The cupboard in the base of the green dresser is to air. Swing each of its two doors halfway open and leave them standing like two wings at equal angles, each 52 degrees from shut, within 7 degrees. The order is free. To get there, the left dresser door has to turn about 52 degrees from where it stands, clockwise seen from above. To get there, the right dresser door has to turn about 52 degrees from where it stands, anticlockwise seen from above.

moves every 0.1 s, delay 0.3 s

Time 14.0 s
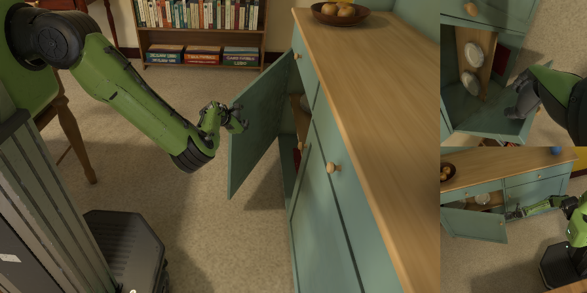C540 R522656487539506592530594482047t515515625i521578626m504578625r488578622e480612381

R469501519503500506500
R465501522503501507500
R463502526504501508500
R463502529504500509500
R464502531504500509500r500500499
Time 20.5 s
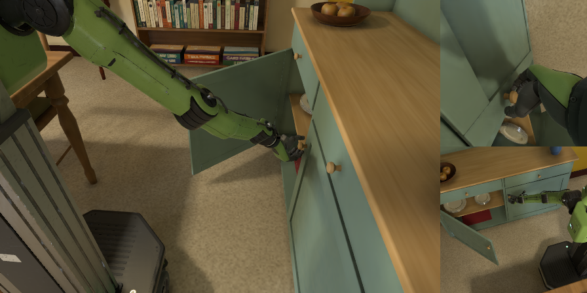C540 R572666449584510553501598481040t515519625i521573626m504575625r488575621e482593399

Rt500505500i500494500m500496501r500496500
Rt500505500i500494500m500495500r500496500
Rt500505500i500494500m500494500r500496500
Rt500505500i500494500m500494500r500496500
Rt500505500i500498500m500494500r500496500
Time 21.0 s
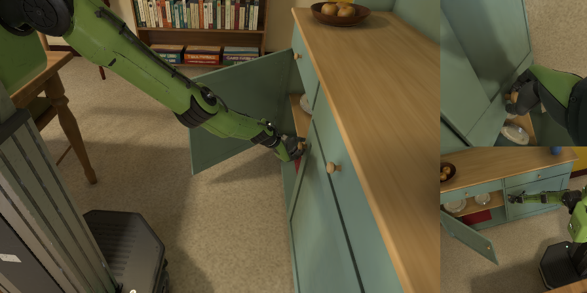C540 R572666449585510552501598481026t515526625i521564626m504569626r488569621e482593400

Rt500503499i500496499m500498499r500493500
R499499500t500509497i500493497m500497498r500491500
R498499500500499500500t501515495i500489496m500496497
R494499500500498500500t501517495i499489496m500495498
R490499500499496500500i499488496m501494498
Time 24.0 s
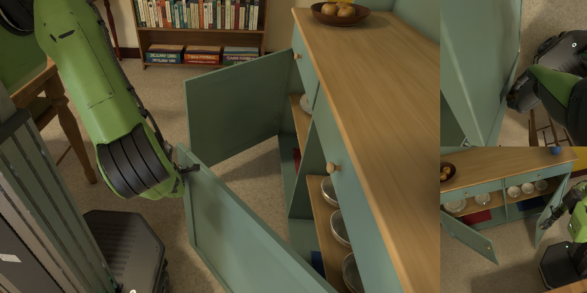C540 R462666414495526596502597474011t515535623i521557625m504564626r488556621e464574330

R484499484508499500500t499508498i500493498m500494498
R489499489506499499500t499503499i500498499m500498499
R493499494t499500500i500500499m500501500r500501500
R497499497t499497500i500501500m500502500r500503500
R499499499501500500500t499496500i500502500m500503500r500504500
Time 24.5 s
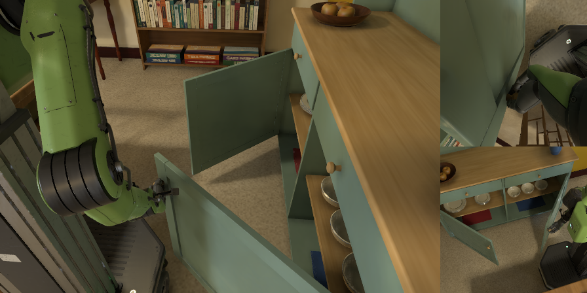C540 R449666403491513599503599487012t516534623i521558625m504565625r488556621e448573321

R500500500t499496500i500502500m500503500r500505500
Rt499487500i500515499m500511499r500513500
Rt499485501i499521499m500512500r500518500
Ri500514500m500507500
Ri500504500r500509500
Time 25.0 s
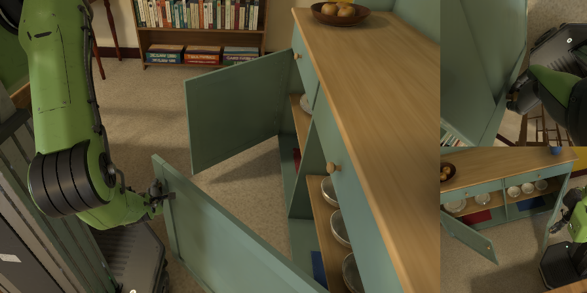C540 R447666401490510599504599491021t516530624i521563625m504570626r488561621e445573320

hold
R501500499t500497500i500501500m500501500r500504500
R503502495500500501500
R506504489500501502500t500495500i500504500m500504500r500504500
R510508481500502503500
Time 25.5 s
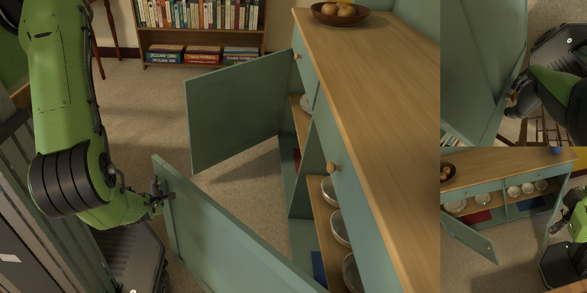C540 R447666401490510599504599491048t515516625i521579625m504579626r488578621e445573320

R512513473499503504500t500494500i500505500m500506500r500505500
R511520464496506504500m500504500
R505525460492508503500t500495500i500505500m500505500r500505500
R495528460488509501500r500504500
R486528464485509500500t500495500i500505500m500505500r500505500
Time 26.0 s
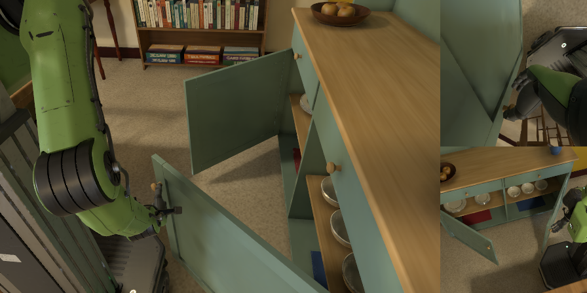C540 R451669393492510599500600490058t515510625i521583625m504583626r488584621e447572321

R481526469483508499500
R480523474483506499500t500494500i500505500m500505500r500505500
R482518480486504499500m500504500
R486513485489502499500t500495500i500505500m500505500r500505500
R490507490492501500500
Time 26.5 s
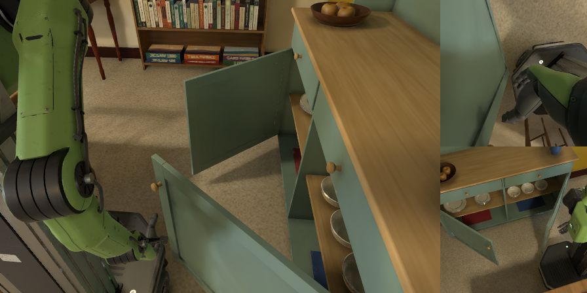C540 R447685373508534594494594467072t515503625i521591625m504591626r487591621e437575319

R494504494495501500500
hold
hold
hold
hold
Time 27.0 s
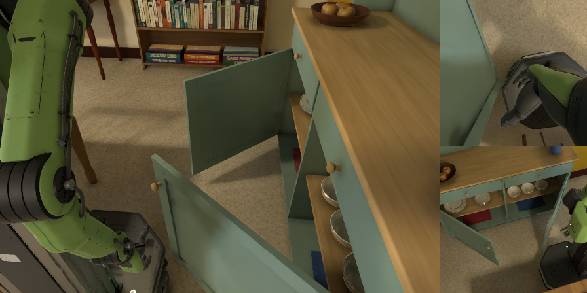C540 R442691366511547587493588453084t515497625i521596625m504596626r487597621e430576319

hold
hold
hold
hold
hold
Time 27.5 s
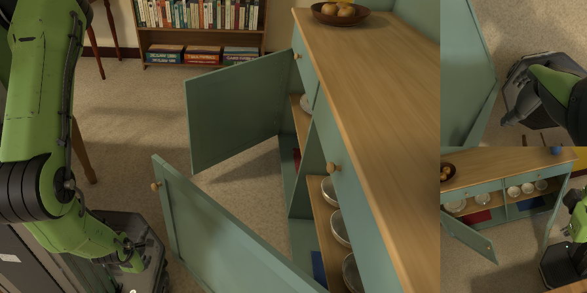C540 R442691366511547587493588453084t515497625i521596625m504596626r487597621e430576319

hold
hold
hold
hold
hold
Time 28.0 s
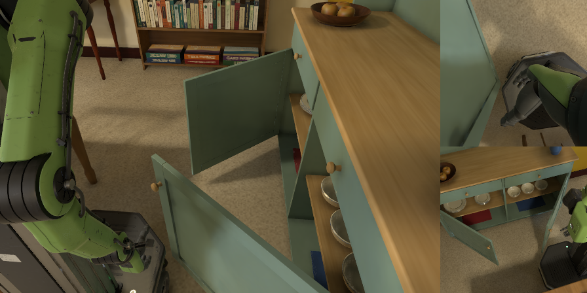C540 R442691366511547587493588453084t515497625i521596625m504596626r487597621e430576319

hold
hold
hold
hold
hold
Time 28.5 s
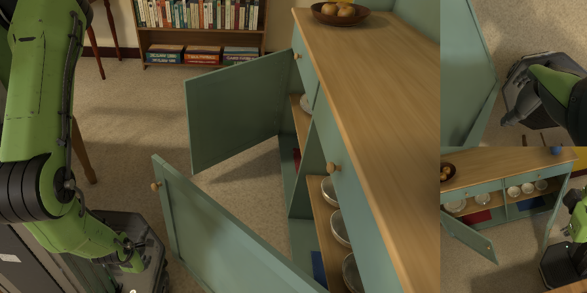C540 R442691366511547587493588453084t515497625i521596625m504596626r487597621e430576319

done
